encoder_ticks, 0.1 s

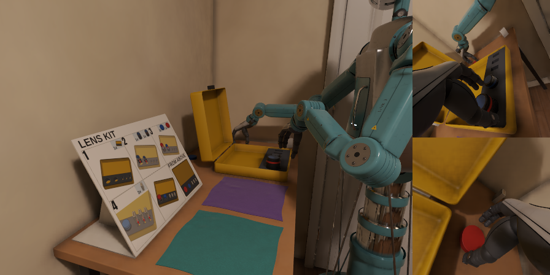R joints 38 23 -15 58 13 -54 25, 610 -385 29, 0 0 -100, 94 -34 0, 72, tips 15 3 124, 21 90 125, 4 90 125. L joints 24 26 -55 125 27 -63 5, 339 -15 123, 11 -16 -98, -48 86 -19, 66, tips 15 -7 124, 21 -87 125, 4 -87 125. Torso joints 358. Base. Camera 318 983 407, 33 -91 -24, -94 -34 0
2484,2307,1878,2709,2191,1434,2328,72,15,3,124,21,90,125,4,90,125,2318,2344,1425,3470,2353,1327,2110,66,15,-7,124,21,-87,125,4,-87,125,358,0,0,2048

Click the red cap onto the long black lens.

2488,2298,1875,2668,2186,1470,2326,72,15,3,124,21,91,125,4,90,125,2318,2344,1425,3470,2353,1327,2110,65,15,-6,125,21,-87,125,4,-87,125,358,0,0,2048
